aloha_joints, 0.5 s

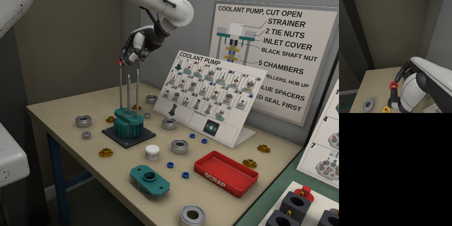R joints 12 38 69 4 119 -110, 603 55 233, -53 25 -81, 41 91 1, 12, tips 24 42 155, 25 87 157, 9 64 90, -14 60 80, -31 59 73. Torso joints 437. Base. Camera 46 -711 457, 68 61 -41, 69 -72 7
[0.211, 0.668, 1.212, 0.067, 2.079, -1.927, 0.09, 0.024, 0.042, 0.155, 0.025, 0.087, 0.157, 0.009, 0.064, 0.090, -0.014, 0.060, 0.080, -0.031, 0.059, 0.073, 0.437, 0.000, 0.000, 0.000]

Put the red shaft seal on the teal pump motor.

[0.390, 0.497, 1.357, 0.195, 1.944, -1.720, 0.00, 0.025, 0.049, 0.153, 0.026, 0.080, 0.154, 0.009, 0.064, 0.090, -0.014, 0.061, 0.080, -0.030, 0.059, 0.072, 0.437, 0.000, 0.000, 0.000]
